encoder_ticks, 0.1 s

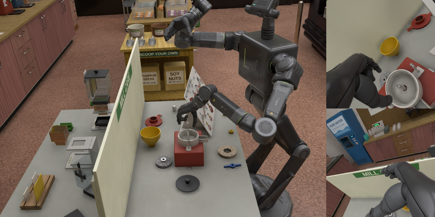R joints 93 25 -39 115 54 -102 117, 453 -38 625, 39 76 -51, 88 -47 -2, 96, tips 15 -12 123, 21 106 124, 4 106 125, -13 107 122, -28 104 102. L joints 50 34 -51 112 45 -77 20, 473 80 208, 7 3 -100, -78 62 -4, 40, tips 15 -8 124, 15 -82 125, 6 -44 74, -10 -41 66, -22 -39 60. Torso joints 384. Base. Camera 971 1421 1133, -24 -83 -50, -95 31 -7
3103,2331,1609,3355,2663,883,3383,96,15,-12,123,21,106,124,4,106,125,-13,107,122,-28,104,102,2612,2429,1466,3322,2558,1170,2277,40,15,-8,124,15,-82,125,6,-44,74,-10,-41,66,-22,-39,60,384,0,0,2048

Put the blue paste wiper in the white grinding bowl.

3103,2332,1608,3354,2662,883,3383,96,15,-12,123,21,106,124,4,106,125,-13,107,122,-28,104,102,2525,2571,1498,3442,2593,1316,2163,30,15,-15,125,15,-78,125,6,-43,74,-10,-41,66,-21,-39,59,384,0,0,2048
